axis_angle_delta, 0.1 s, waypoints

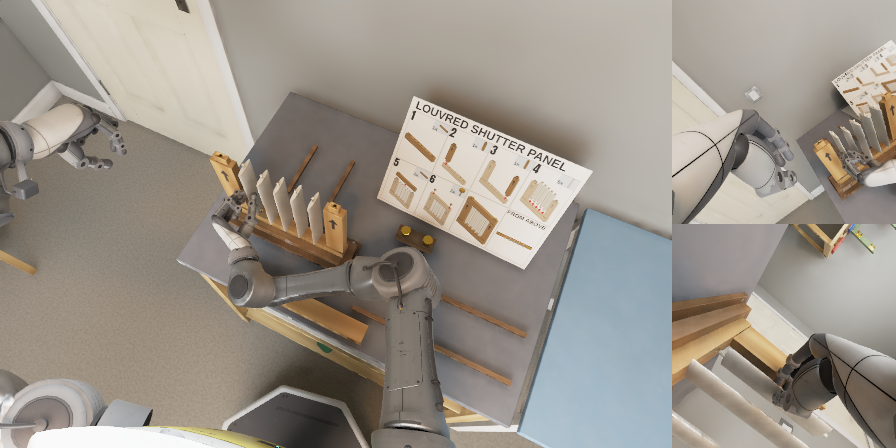R 607 216 169, 100 -9 2, 9 99 -7, 2, tips 16 38 134, 25 57 135, 8 56 135, -11 42 63. L 502 371 444, 19 -10 -98, -94 27 -21, 14, tips 16 -33 134, 25 -63 135, 7 -63 136, -11 -41 63. Base. Camera 185 -133 1100, 40 12 -91, 26 -97 -2

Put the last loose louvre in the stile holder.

right position: 0.0 0.0 -0.2; rotation: 0.92 0.37 -0.08 0.2; gripper: 0.0; thumb: -0.3 1.6 -0.6; index: -0.2 -0.7 -0.3; middle: -0.1 -0.7 -0.4; ring: 0.0 0.1 0.0
left position: 0.0 0.0 0.0; gripper: 1.5; thumb: 0.0 0.1 0.0; index: 0.0 0.0 0.0; middle: 0.0 0.1 0.0; ring: 0.0 -0.1 0.0
base: 0.0 0.0 0.1
